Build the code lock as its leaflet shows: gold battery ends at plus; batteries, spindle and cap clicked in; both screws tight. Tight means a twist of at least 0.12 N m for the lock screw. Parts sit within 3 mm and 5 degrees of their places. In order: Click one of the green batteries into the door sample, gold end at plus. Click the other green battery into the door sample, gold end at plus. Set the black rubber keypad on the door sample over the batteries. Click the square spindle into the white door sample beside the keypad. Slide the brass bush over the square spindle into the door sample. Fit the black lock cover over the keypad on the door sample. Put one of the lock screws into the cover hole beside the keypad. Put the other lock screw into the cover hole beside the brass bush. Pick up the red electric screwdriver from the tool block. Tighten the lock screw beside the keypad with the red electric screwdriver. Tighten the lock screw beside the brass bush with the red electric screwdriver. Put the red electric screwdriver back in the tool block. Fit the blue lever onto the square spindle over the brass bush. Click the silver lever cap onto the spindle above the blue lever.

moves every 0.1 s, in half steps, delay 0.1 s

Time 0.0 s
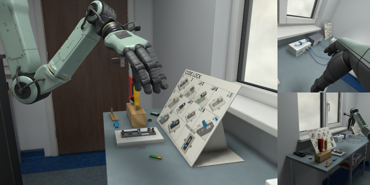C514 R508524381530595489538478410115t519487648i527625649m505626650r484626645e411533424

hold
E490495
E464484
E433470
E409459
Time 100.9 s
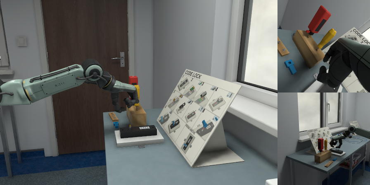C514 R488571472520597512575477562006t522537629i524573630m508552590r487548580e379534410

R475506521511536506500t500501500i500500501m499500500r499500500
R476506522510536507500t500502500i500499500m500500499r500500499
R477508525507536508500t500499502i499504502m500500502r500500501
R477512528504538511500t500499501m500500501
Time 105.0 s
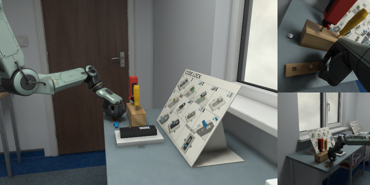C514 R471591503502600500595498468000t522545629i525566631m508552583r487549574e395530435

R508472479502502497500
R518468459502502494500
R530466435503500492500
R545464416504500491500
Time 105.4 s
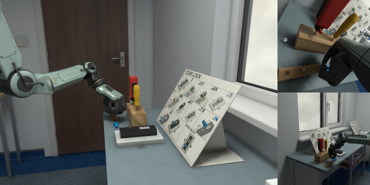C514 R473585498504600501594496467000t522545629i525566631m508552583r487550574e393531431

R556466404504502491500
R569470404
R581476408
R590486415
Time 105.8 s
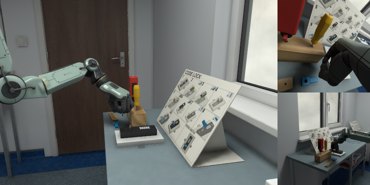C514 R485578478510599504594492466000t522545629i525566631m508552583r487550574e390533421

R597494423496500502500
R596498431495500506500
R586500444495500506500
R569504457495500506500
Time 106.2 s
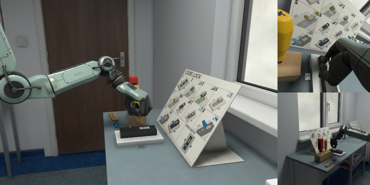C514 R505576461506600502594495467000t522545629i525566631m508552583r487550574e398532421

R551510471496500505500
R530514483496502502500
R512516494497502500500
R503512500
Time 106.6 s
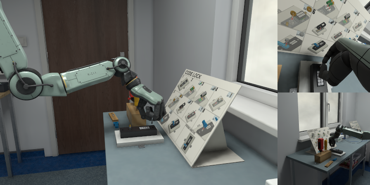C514 R516578453502600500594498466000t522545629i525566631m508552583r487550574e407529423

hold
hold
R499500502
hold
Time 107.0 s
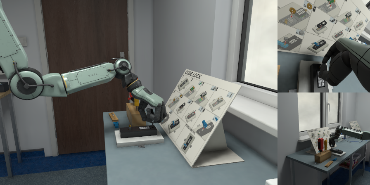C514 R516579453502600499594498466000t522545629i525566631m508552583r487550574e407529423

hold
R500500500
R500502500498498499500
R502504501495498496500
R502508501495500496500
R500510500
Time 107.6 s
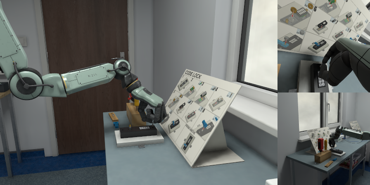C514 R516580453503600498594496467000t522545629i525566631m508552583r487550574e407529423

R500510500498500499500
R501512498
R501512498
R500510500
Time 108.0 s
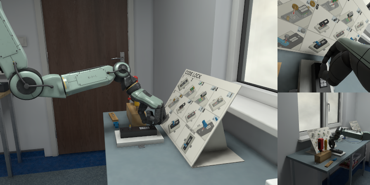C514 R517582453504600496594495467000t522545629i525566631m508552583r487550574e407530423

R500508500
R500504500500500497500r500500499
hold
hold
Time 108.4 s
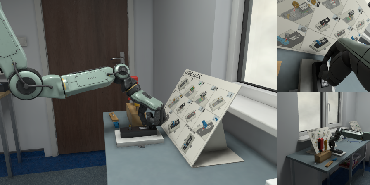C514 R517584453505600496594494467000t522544629i525566631m508552583r487550574e406530423

Rt501503499
Rt500501500i500499500
Rt500499500i500501500
hold
Rt500498500i500502500
hold
Rt500496500i499504500
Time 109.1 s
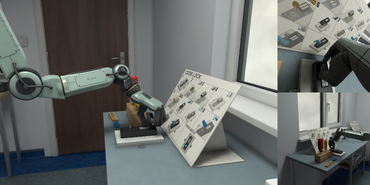C514 R517584453506600496594493467000t522543629i525567631m508552583r487550573e406530423

Rt500495500i499506500m500500502r500500502
Rt500497500m500500503r500499504
Rt501499500r500499505
Rt501501500m500500503r500499504
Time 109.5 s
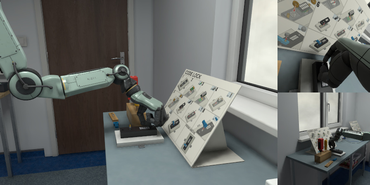C514 R517584453505600496594494467005t521539629i524573631m508552585r487549576e406530423

Rm500500503
hold
Ri500500499m500500503r500500501
hold
R500498500
R500490500
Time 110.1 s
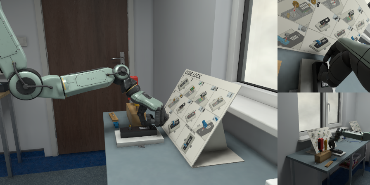C514 R517584453505600496594494467004t522539629i524573630m508552589r487548580e406530423

R499482502
R486478512502500497500
R469478525507502490500
R446482540512504487500
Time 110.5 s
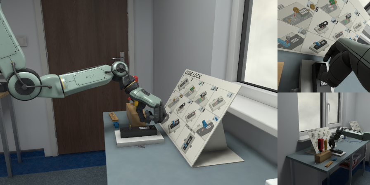C514 R515580455508600497594492466004t522540629i524573630m508552590r487548580e405530423

R427482555515506483500
R414484569515508483500
R409486579514510488500
R410492585512510494500
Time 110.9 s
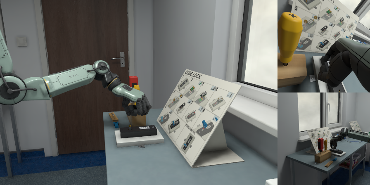C514 R499576468520598507591484460004t522540629i524573630m508552590r487548580e392533419

R412500589510510500500
R415508591504512508500
R419516592498514513500
R428520591494512518500
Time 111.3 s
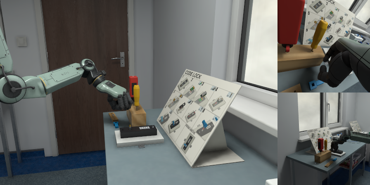C514 R480576488520597510587487452004t522540629i524573630m508552590r487548580e389533422

R437522582492510521500
R447518568490508520500
R458514551490506517500
R472510534492504514500
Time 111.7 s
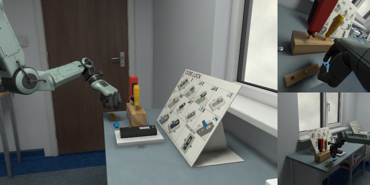C514 R467581504508600502584494446004t522540629i524573630m508552590r487548580e394529437

R485504521494502511500
R493502510
hold
hold
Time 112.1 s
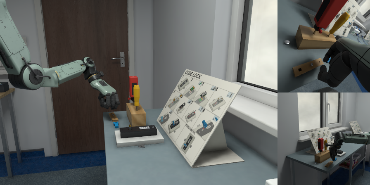C514 R463582508502600499583497445004t522540629i524573630m508552590r487548580e396527444

hold
R503504502
R507510508
R511520516500502500500
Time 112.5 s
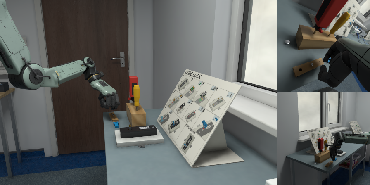C514 R464583508502600499583498445004t522540629i524573630m508552590r487548580e396527445

R516528522
R516532519
R511530516
R504522508
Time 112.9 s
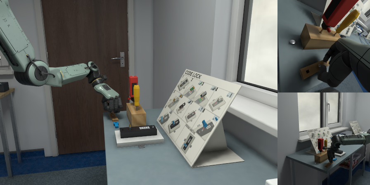C514 R467589512502600498583497444004t522540629i524573630m508552590r487548580e399524449

R502512501
R498506499
hold
R500500500
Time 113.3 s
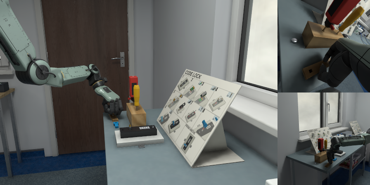C514 R467591513502600499583497444004t522540629i524573630m508552590r487548580e400523451

hold
Rt500502499i500499500
Rt500505499i501495500
Rt500505500
Ri501495500
Rt500503500i500495500
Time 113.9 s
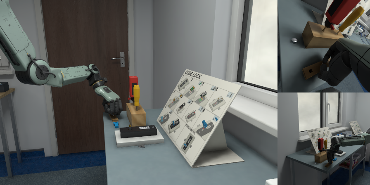C514 R467591513502600499583498444000t522544629i525569630m508552590r487548580e400523451

Rt500503500i500495500
Rt500503500i500495500
Rt500500499i500499499m500500499r500500499
Rt500501498i500499498m500500497r500500497
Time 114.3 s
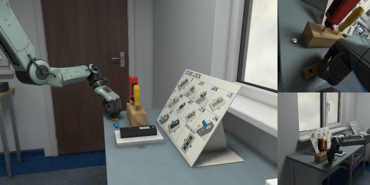C514 R467591513502600499583497444000t522545630i525566632m508552590r487548580e400523451

Rm500500496r500500496
Rt501504499i501497499m500500496
Rm500500497r500501497
Rm500500497
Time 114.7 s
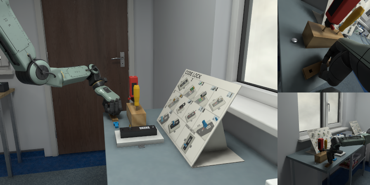C514 R467591513502600499583498444000t522545629i525566631m508552585r487548576e400523451

R500498500r500501498
R500490500
R501482498
R504476488501502498500
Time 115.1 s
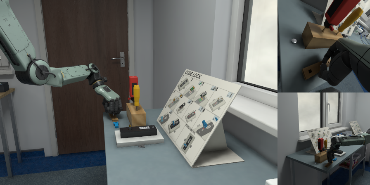C514 R467590513502600499583498444000t522545629i525566631m508552583r487549574e400524450

R507478470501504498500
R516480445502508497500
R524482421503510492500
R528480399503512492500
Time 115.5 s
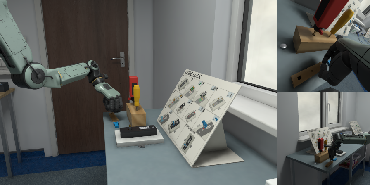C514 R470585504504600500580497440000t522545629i525566631m508552583r487549573e398526445

R530478385504514495500
R532476382502516497500
R532476382501514498500
R532478382499514502500
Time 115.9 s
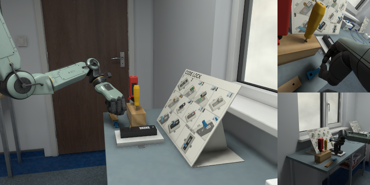C514 R476580479508600503573496432000t522545629i525566631m508552583r487549573e394531429

R530480385496514505500
R526486400494512505500
R523492418494510505500
R518502439495508504500
